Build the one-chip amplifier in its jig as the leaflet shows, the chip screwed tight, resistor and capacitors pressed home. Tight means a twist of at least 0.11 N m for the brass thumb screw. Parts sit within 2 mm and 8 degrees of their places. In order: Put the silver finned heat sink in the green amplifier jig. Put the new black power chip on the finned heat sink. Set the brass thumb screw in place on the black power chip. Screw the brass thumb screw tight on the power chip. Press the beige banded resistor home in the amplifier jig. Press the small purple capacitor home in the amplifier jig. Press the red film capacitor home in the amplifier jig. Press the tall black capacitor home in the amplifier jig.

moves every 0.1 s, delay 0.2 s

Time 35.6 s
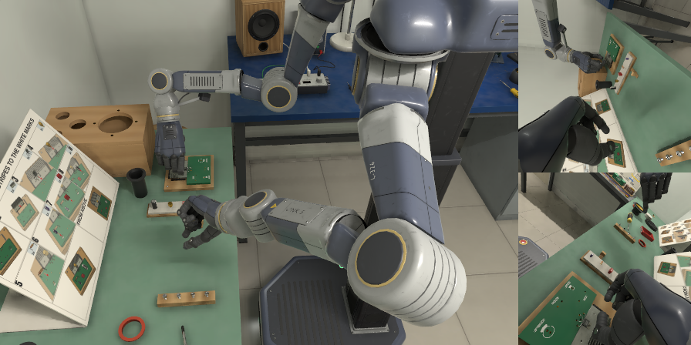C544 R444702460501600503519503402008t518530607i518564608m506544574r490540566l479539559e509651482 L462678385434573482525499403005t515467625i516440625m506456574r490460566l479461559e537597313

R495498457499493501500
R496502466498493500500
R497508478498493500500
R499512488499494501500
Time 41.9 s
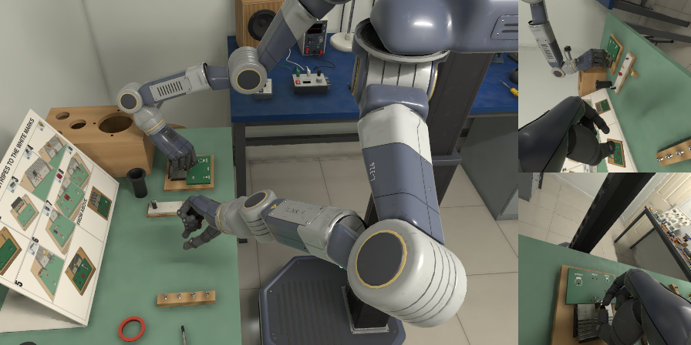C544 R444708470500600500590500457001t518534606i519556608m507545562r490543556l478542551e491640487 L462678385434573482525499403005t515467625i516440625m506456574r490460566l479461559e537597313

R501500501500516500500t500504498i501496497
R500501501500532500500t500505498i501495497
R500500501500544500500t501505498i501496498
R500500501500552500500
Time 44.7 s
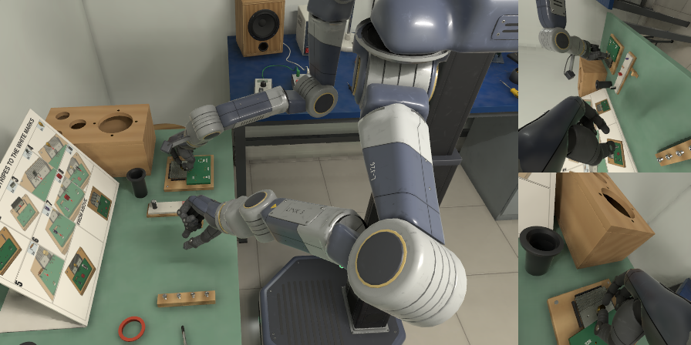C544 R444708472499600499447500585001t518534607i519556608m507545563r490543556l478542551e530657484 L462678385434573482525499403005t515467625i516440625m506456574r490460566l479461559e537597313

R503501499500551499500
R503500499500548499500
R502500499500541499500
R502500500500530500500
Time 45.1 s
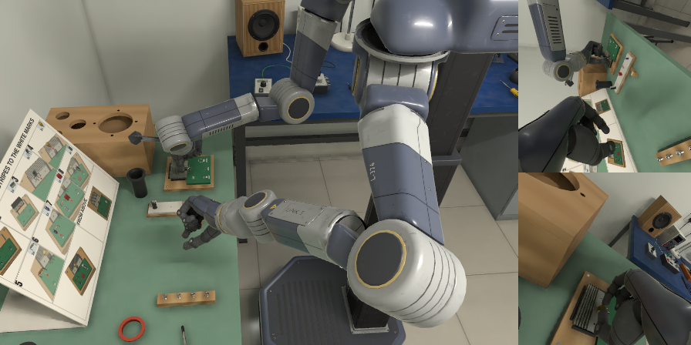C544 R445708471499600500520500598001t518534606i519556608m507545563r490543556l478542551e514650470 L462678385434573482525499403005t515467625i516440625m506456574r490460566l479461559e537597313

R502500500500515500500
hold
hold
hold
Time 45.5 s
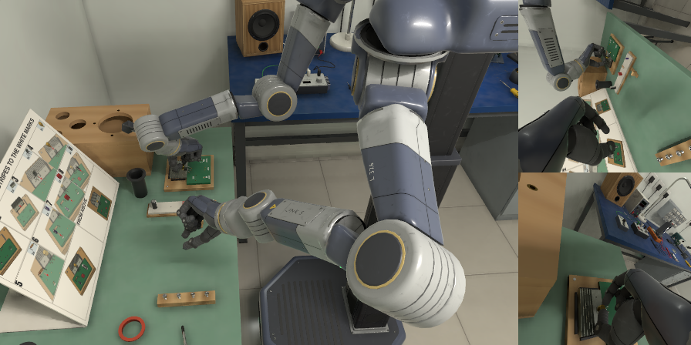C544 R445708471500600500546500589001t518534606i519556608m507545563r490543556l478542551e507646466 L462678385434573482525499403005t515467625i516440625m506456574r490460566l479461559e537597313

hold
hold
Rt501504498i500496498
Rt500501500i500499500
Rt500499500i500501500
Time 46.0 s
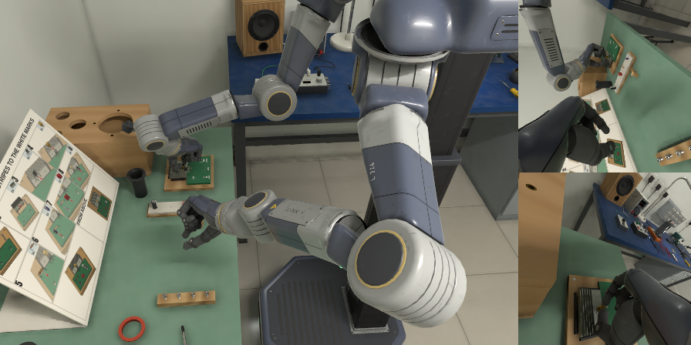C544 R445708471500600500546500589001t518534606i519556608m507545563r490543556l478542551e507646466 L462678385434573482525499403005t515467625i516440625m506456574r490460566l479461559e537597313

Rt500497500i500503500
Rt500495501i500505500
Rt499496500i499507500m500499503r500498502l500499502
Rt499499500m500499506r500497504
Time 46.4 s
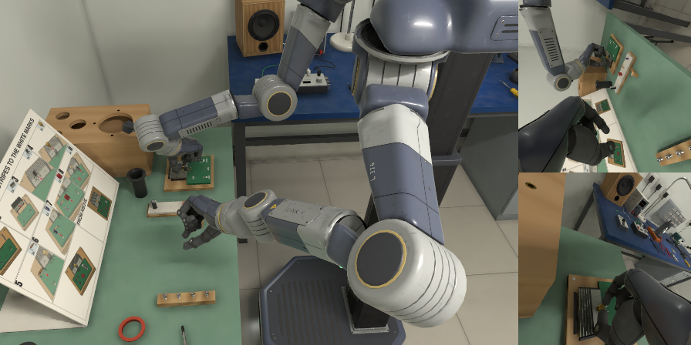C544 R445708470500600500546500589004t518532606i519558608m507545563r490543556l478542551e507646466 L462678385434573482525499403005t515467625i516440625m506456574r490460566l479461559e537597313

Rm500500506r500498507l501498505
R500499502499494500500m500500506l501499503
R500500502499479500500m500500506r500500504l501498503
R500500502500464500500l501499503
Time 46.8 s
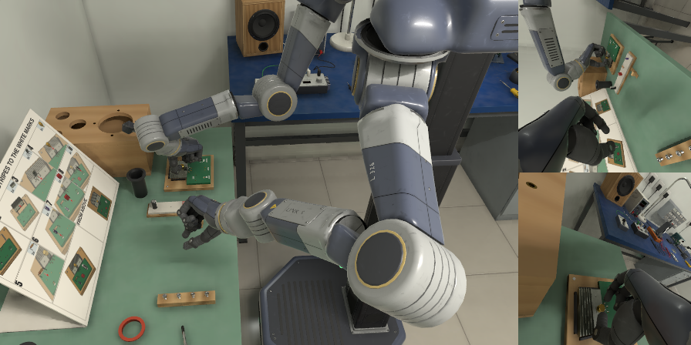C544 R445708470500600500545500589009t518530607i518564608m507544569r490540562l478540555e508647467 L462678385434573482525499403005t515467625i516440625m506456574r490460566l479461559e537597313

R500499503500453501500r500500502
R500499503500448501500r500500502l500500502
R500500502500447500500
R499500501500448500500i499500500l500500501
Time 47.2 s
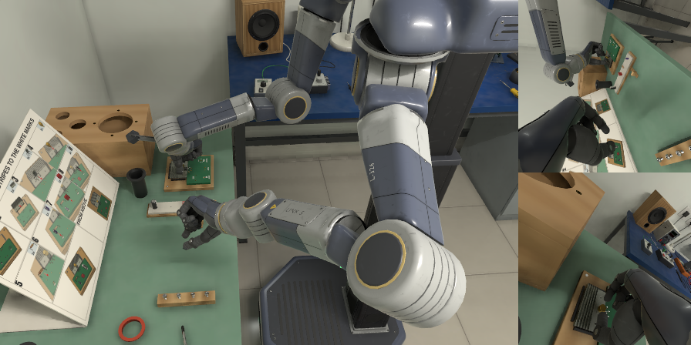C544 R445708471500600499489501599009t517530607i518564608m507544574r490540565l479539558e523655477 L462678385434573482525499403005t515467625i516440625m506456574r490460566l479461559e537597313

R498500501500448501500
R498500501500450501500
R499500501500453501500
R499500501499455500500
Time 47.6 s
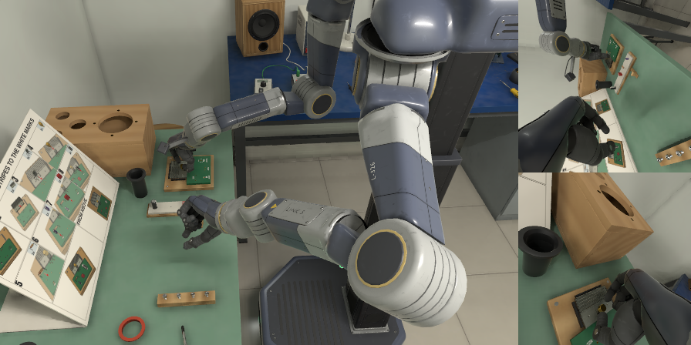C544 R444708471501600500421500562009t517530607i518564608m507544574r490540566l479539559e538658490 L462678385434573482525499403005t515467625i516440625m506456574r490460566l479461559e537597313

R499500501499458500500
R499499501499462501500
R499500501499464501500
R499500501500463500500
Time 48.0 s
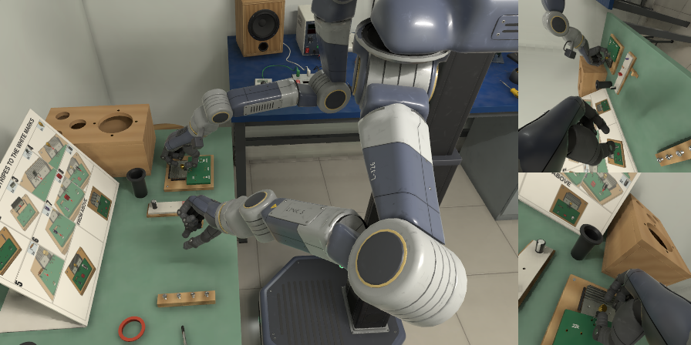C544 R443708471501600500400501501009t517530607i518564608m507544574r490540566l479539559e545658493 L462678385434573482525499403005t515467625i516440625m506456574r490460566l479461559e537597313

R499500501500462500500
R500499500499461501500
R501499499499457501500
R500499499500452500500
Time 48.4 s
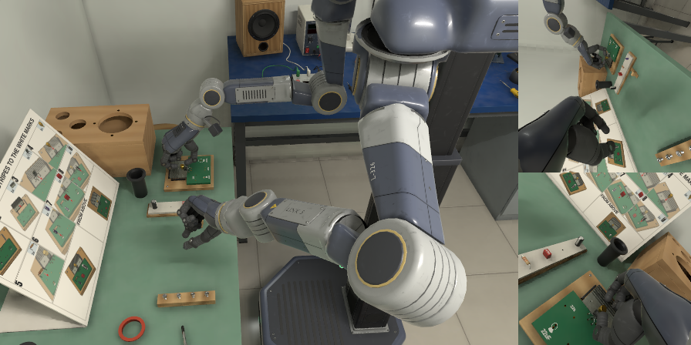C544 R443708471501600500415501448009t517530607i518564608m507544574r490540566l479539559e539658489 L462678385434573482525499403005t515467625i516440625m506456574r490460566l479461559e537597313

R500500499500448500500e449492489
R501500499500446500500
R502499498500444500500
R502499500500444500500
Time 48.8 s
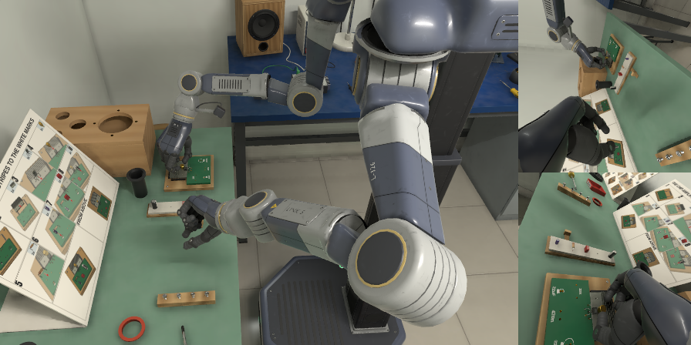C544 R443708470500600500471500404009t517530607i518564608m507544574r490540566l479539559e519655486 L462678385434573482525499403005t515467625i516440625m506456574r490460566l479461559e537597313

R503499500501444500500
R504499501501445500500
R503499501501448499500
R502499501500453499500
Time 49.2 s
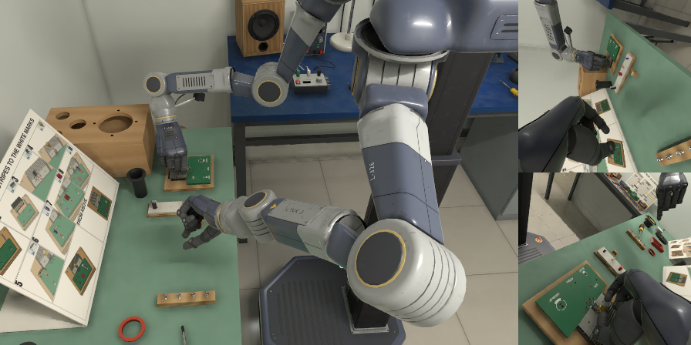C544 R443708469499600500552500415009t517530607i518564608m507544574r490540566l479539559e499646487 L462678385434573482525499403005t515467625i516440625m506456574r490460566l479461559e537597313

R502499501500468500500
R502499501500487500500
hold
hold
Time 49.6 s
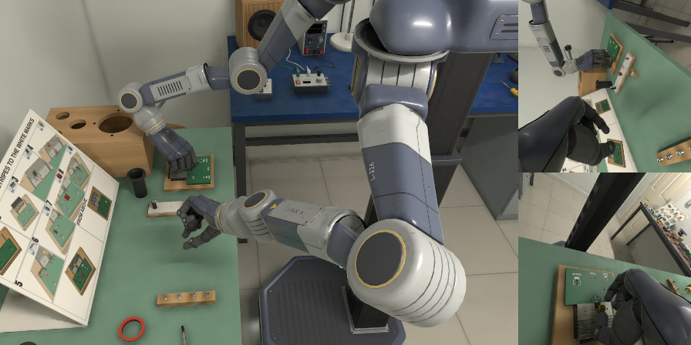C544 R444708469500600500590500457009t517530607i518564608m507544574r490540566l479539559e490639486 L462678385434573482525499403005t515467625i516440625m506456574r490460566l479461559e537597313

Rt500502500i500498500
R501500501t500505500i501495500
Ri501495500
Ri501495500
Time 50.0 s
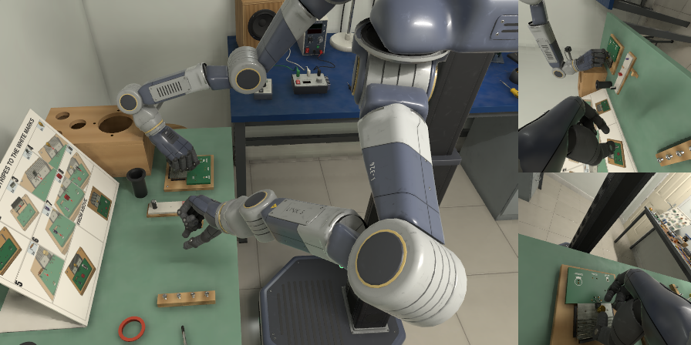C544 R444708469500600500590500457007t517531607i518563608m507544574r490540566l479539559e490639486 L462678385434573482525499403005t515467625i516440625m506456574r490460566l479461559e537597313

Rt500497500i500495500
Ri500495500
Ri500495500
Rt500501499i500499499
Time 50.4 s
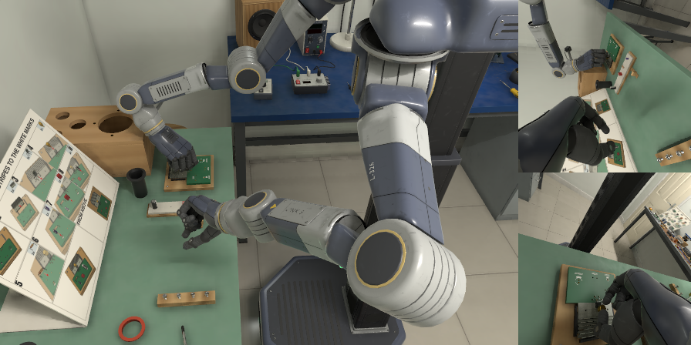C544 R444708470500600500590500457002t517532607i519556608m507544574r490540566l479539559e490639486 L462678385434573482525499403005t515467625i516440625m506456574r490460566l479461559e537597313

Rt501504498i501498497m499500499r500500499l500500499
Rt501505498i501498497m500500497r500500497l501500498
Ri500496498l501500497
R501500501500511500500t500504498i501494497m500500497r500500497
R500500501500527500500m500500497r500500497l500500497
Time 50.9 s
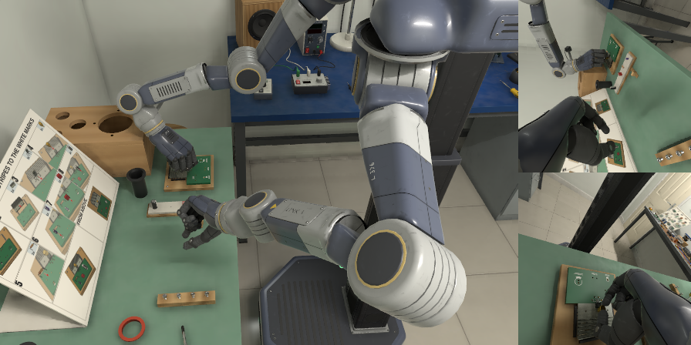C544 R444708469500600500590500457001t518533606i519556608m506544572r490540564l479539558e490639486 L462678385434573482525499403005t515467625i516440625m506456574r490460566l479461559e537597313

R500500501500542501500t500505497i501493496m500500497r500500497
R500501501500551501500
R500501502500555500500t501506497i502492496m500500497r500501497l501501498
R500501502499556500500
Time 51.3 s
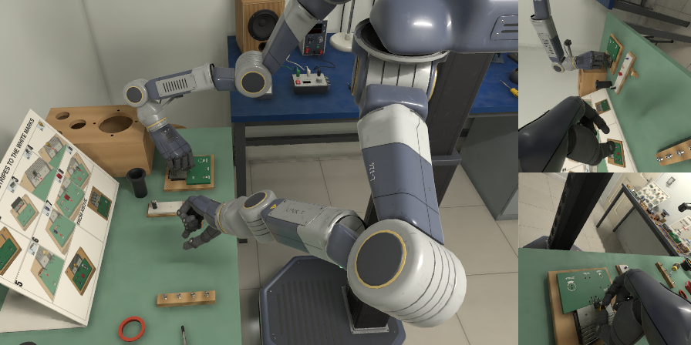C544 R443708469499600500562500421001t517534606i519556608m507544568r490540561l479539555e500647488 L462678385434573482525499403005t515467625i516440625m506456574r490460566l479461559e537597313

R501501502499556500500m500500497r500501497l500501498
R501502503500555500500
R501502503500555500500i500493496m500501498r500501498l500501499
R502502503500554500500
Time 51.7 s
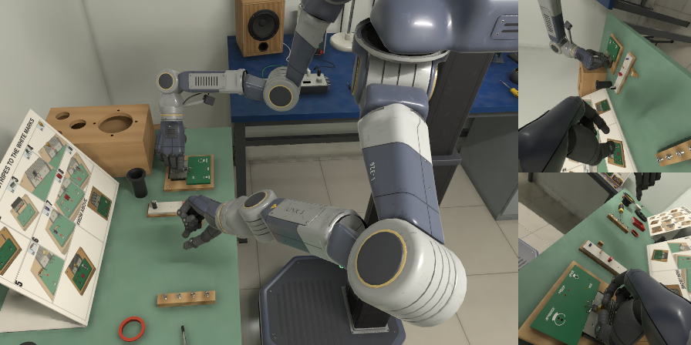C544 R443708470500600500484500401001t517534607i520555608m507544565r490541558l479540552e521656486 L462678385434573482525499403005t515467625i516440625m506456574r490460566l479461559e537597313

R502502503500550500500
R503502503500543500500m500500499r499501499l500501499
R503502503500539500500
R503502502500538500500
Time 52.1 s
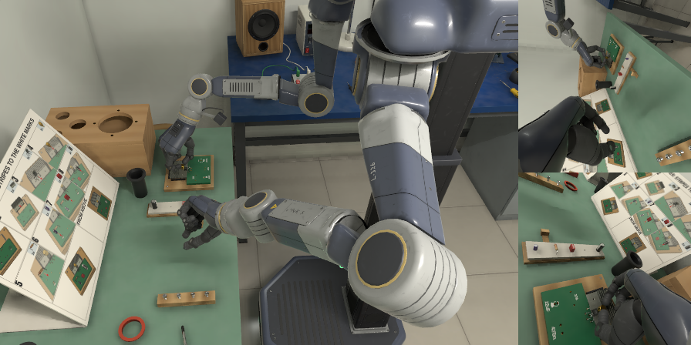C544 R443708471500600500420500440001t517534607i519556608m507545564r490542556l479541551e540658490 L462678385434573482525499403005t515467625i516440625m506456574r490460566l479461559e537597313

R503502502500538500500
R503502502500537500500
R504502501500539500500
R504502501500541500500
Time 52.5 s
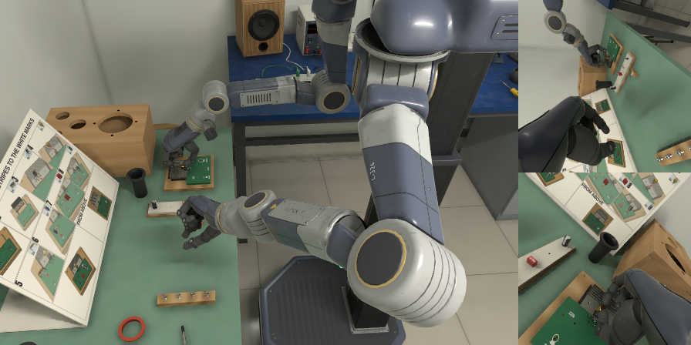C544 R443708471501600500400500493001t517534607i519556608m507545563r490542556l478542551e545658493 L462678385434573482525499403005t515467625i516440625m506456574r490460566l479461559e537597313

R504502501501544500500
R504502501501549499500
R504502501500553499500
R504502500500555500500e461493466
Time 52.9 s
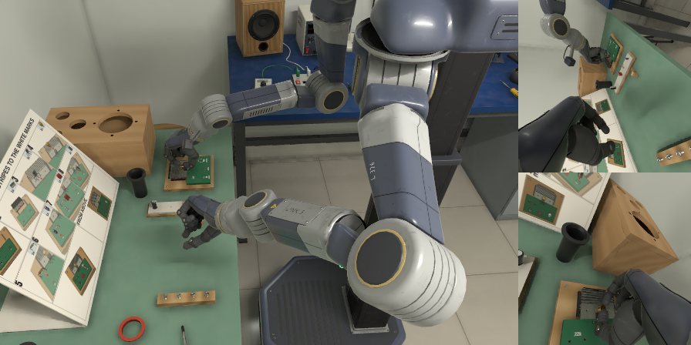C544 R444708472500600499415500553001t518534607i519556608m507545563r490542556l478542551e537658489 L462678385434573482525499403005t515467625i516440625m506456574r490460566l479461559e537597313

R504502500501556499500
R504502500501556499500
R503501500500554499500
R503501500500548499500
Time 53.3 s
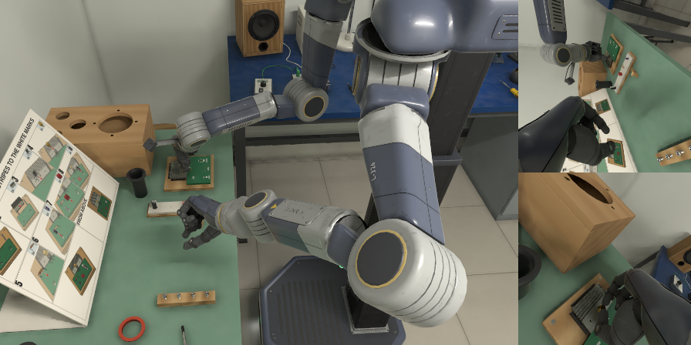C544 R444708471499600499482500598001t518534606i519556608m507545563r490542556l478542551e520653474 L462678385434573482525499403005t515467625i516440625m506456574r490460566l479461559e537597313

R503501500500538499500
R503501500500521499500
R503501501500507499500
hold
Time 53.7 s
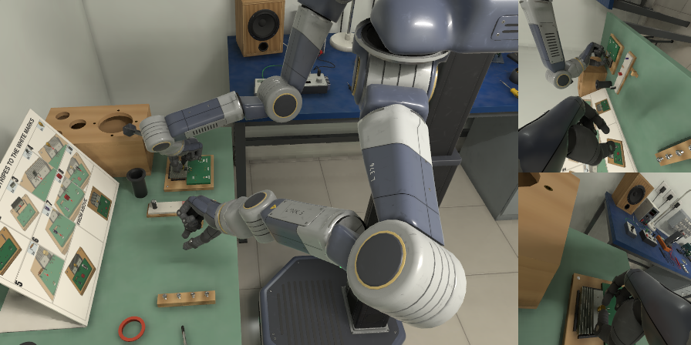C544 R445708471499600500544500590001t518534607i519555608m507545563r490542556l478542551e507646467 L462678385434573482525499403005t515467625i516440625m506456574r490460566l479461559e537597313

hold
R502501501
hold
Rt501504498i501495498
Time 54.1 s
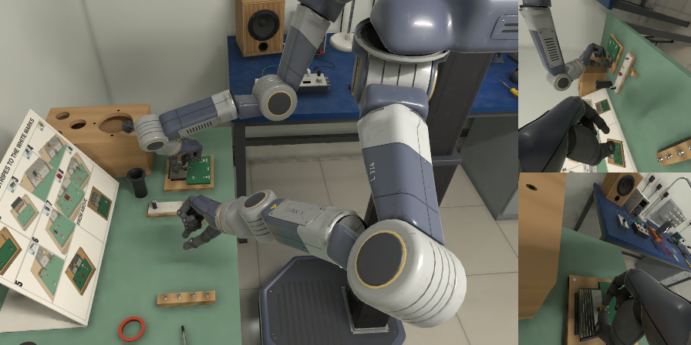C544 R445708471500600500546500589001t518534607i519555608m507545563r490542556l478542551e507646466 L462678385434573482525499403005t515467625i516440625m506456574r490460566l479461559e537597313

Rt500501499i500498499
Rt500499500i500501500
Rt500497500i500503500
Rt500496501i500504500
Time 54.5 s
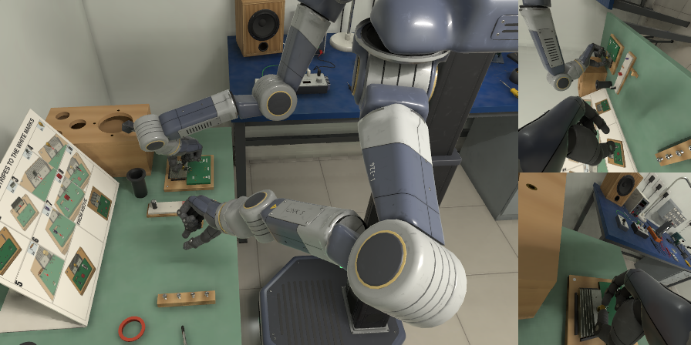C544 R445708471500600500546500589001t518533606i520556608m507545563r490542556l478542551e507646466 L462678385434573482525499403005t515467625i516440625m506456574r490460566l479461559e537597313

Rt499495502i499506500m500500501
Rt499496500i498506500m500499505r500498503l500499501
Rt500500499m500500506r500498506l501498505
R501499501499496500500t500502499m500500506r500499505l500498504
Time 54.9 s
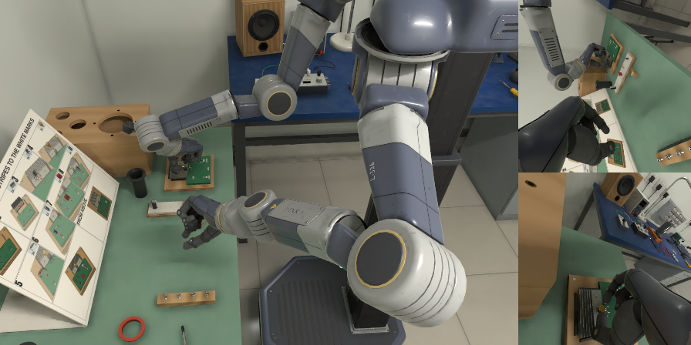C544 R445709471500600500546500589010t517528608i519562608m507544565r490542556l478542551e507646467 L462678385434573482525499403005t515467625i516440625m506456574r490460566l479461559e537597313

R500499501499483500500m500500506r500500503l501499506
R500500502500467501500r500500502
R500500503500455501500m500499503r500500502l501500504
R500500503500448500500r500500502l500500502
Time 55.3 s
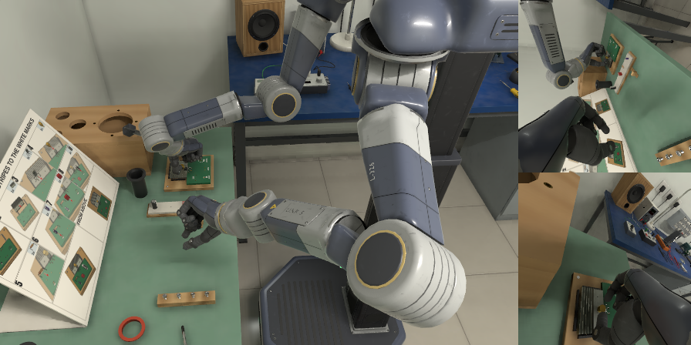C544 R445709471500600500522500598009t517530607i518564608m507544572r490541562l479539558e513650470 L462678385434573482525499403005t515467625i516440625m506456574r490460566l479461559e537597313

R500499502500446500500r500500502
R499499501500446501500r500500502
R499500501500446501500
R499500501500448500500r500500501
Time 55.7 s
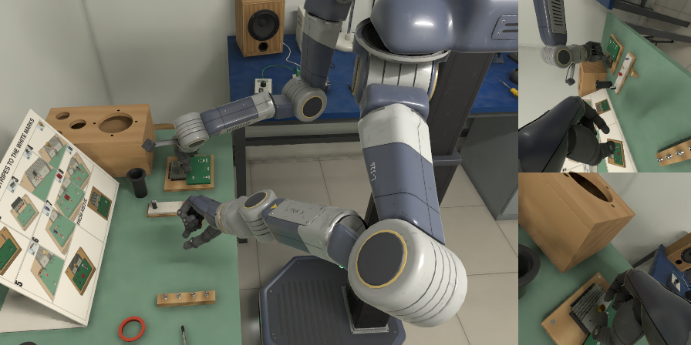C544 R444708471500600499445501584008t517530607i518564608m507543574r490540565l478539560e531657484 L462678385434573482525499403005t515467625i516440625m506456574r490460566l479461559e537597313

R499499501500452501500
R498499501499456501500
R499500501499459500500
R499500501500461500500
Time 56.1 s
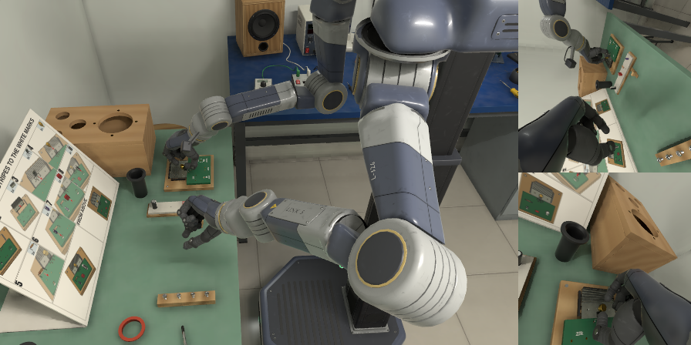C544 R444708471501600500403501525008t517530607i518564608m507543574r490540566l478539560e543658492 L462678385434573482525499403005t515467625i516440625m506456574r490460566l479461559e537597313

R499500501499463501500
R499500501499463501500
R499500500500462501500
R499499500500461500500
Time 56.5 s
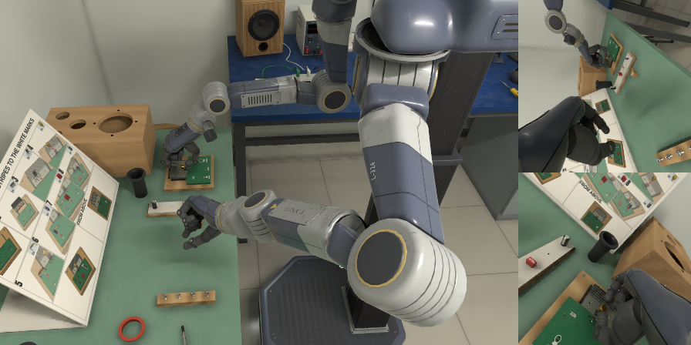C544 R443708471500600500405500468008t517530607i518564608m507543574r490540566l478539560e544658492 L462678385434573482525499403005t515467625i516440625m506456574r490460566l479461559e537597313

R500499499500457500500
R500499499499453500500
R500499499499449500500
R501499499500446500500e445489493
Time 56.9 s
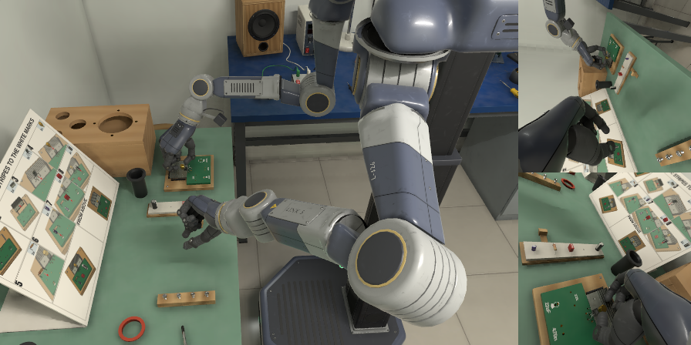C544 R443708470500600500443500418008t517530607i518564608m507543574r490540566l478539560e531657487 L462678385434573482525499403005t515467625i516440625m506456574r490460566l479461559e537597313

R502499499500444500500
R502499499500444500500
R503499500501444500500
R504500501501444500500
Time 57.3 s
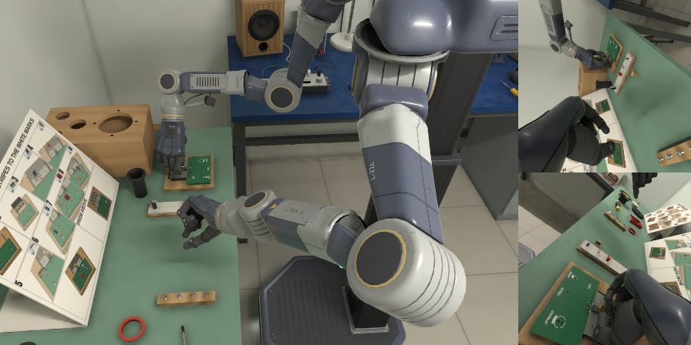C544 R443708469499600499521499402008t517530607i518564608m507543574r490540566l478539560e508651487 L462678385434573482525499403005t515467625i516440625m506456574r490460566l479461559e537597313

R503499501501448500500
R502499501500452500500
R502499501500466500500
R502499502500485500500
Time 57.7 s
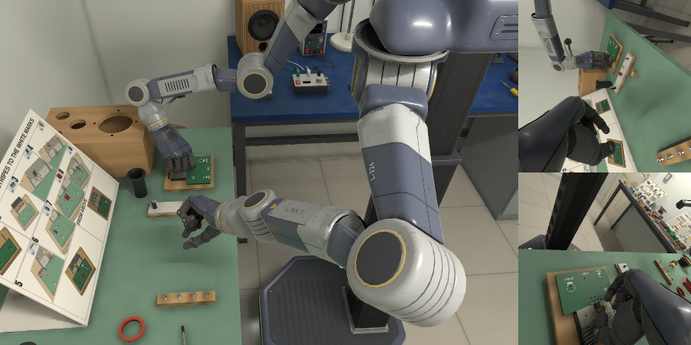C544 R444708469500600500584500446008t517530607i518564608m507543574r490540566l478539560e492641487 L462678385434573482525499403005t515467625i516440625m506456574r490460566l479461559e537597313

hold
hold
Rt500501500i500499500
R501500500t500505500i500495500
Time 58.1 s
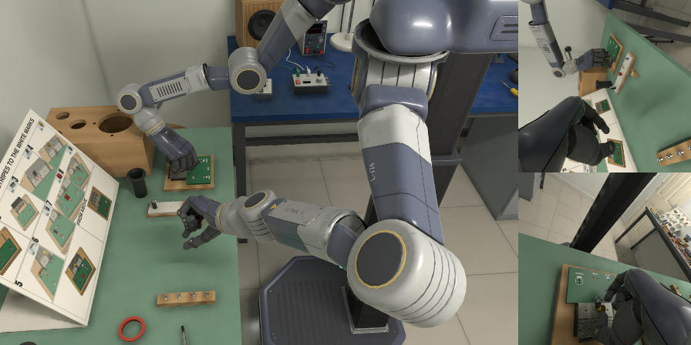C544 R444708470500600500591500458008t517530607i518564608m507543574r490540566l478539560e490640486 L462678385434573482525499403005t515467625i516440625m506456574r490460566l479461559e537597313

hold
Ri501495500
Rt500497500i501495500
Ri501495500
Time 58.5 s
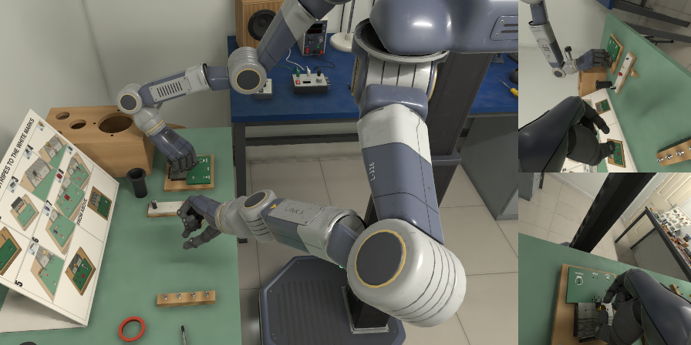C544 R444708470500600500591500458002t517534607i518559608m507543574r490540566l478539560e490640486 L462678385434573482525499403005t515467625i516440625m506456574r490460566l479461559e537597313

Ri500495500
Rt500500499i500499499
Rt500503498i500498498l501500499
Rt501505498i501497497m500500498r500500498l501500498
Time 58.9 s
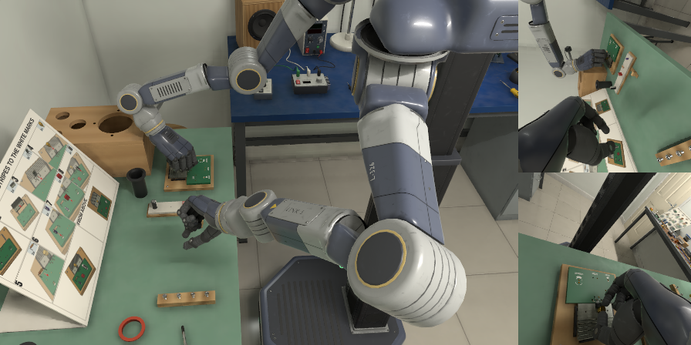C544 R444708469500600500591500458002t517532606i519554608m507543574r490540566l479539559e490640486 L462678385434573482525499403005t515467625i516440625m506456574r490460566l479461559e537597313

Rt501505499i501496498m500500497r500500497l500500497
Ri501495497m500500497r500500497l500500497
Rt500505498i501493497m500500497r500500497
R501500501500510500500t500505497i501493496m500500497r500500497l501501498
R501501501500526500500t500506497i501492496m500500497l501501498
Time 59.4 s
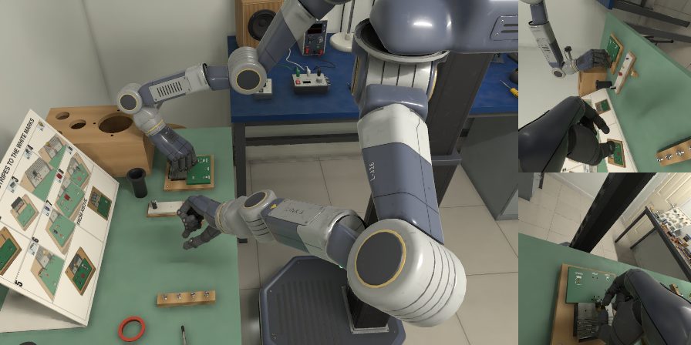C544 R444708470500600500591500458001t518534607i519555608m507543570r490540562l479539556e490640486 L462678385434573482525499403005t515467625i516440625m506456574r490460566l479461559e537597313

R500501501500540500500m500500497r500501497l500501498
R500501501500550500500
R500501501500555500500m500500497r500501497l500500498
R500502502499556500500
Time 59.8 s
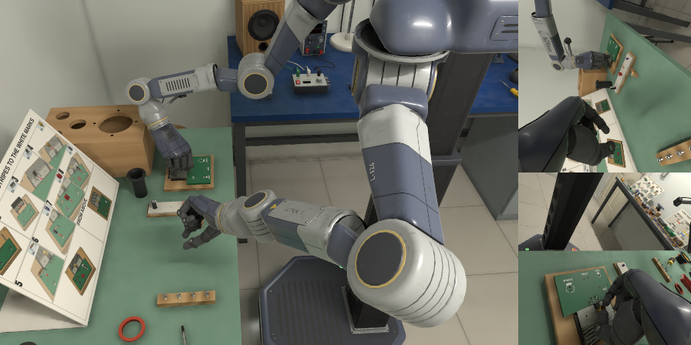C544 R443708469500600500556500417001t517534607i519555608m507543566r490541559l478541554e500647488 L462678385434573482525499403005t515467625i516440625m506456574r490460566l479461559e537597313

R500502502499556500500m500501498r500501498l500501498
R500502503500556500500
R501502503500556500500
R502502503500555500500m500501499r500501499
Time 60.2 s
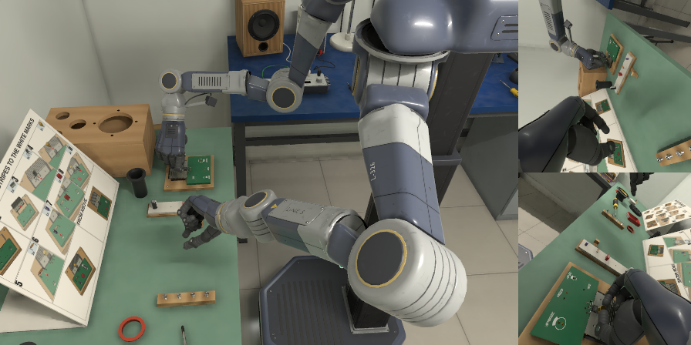C544 R443708470500600500476500403001t517534607i519555608m507544564r490542556l478542551e521656486 L462678385434573482525499403005t515467625i516440625m506456574r490460566l479461559e537597313

R502502504500550500500
R502503504500544500500
R502503503500540500500
R503502503500539500500
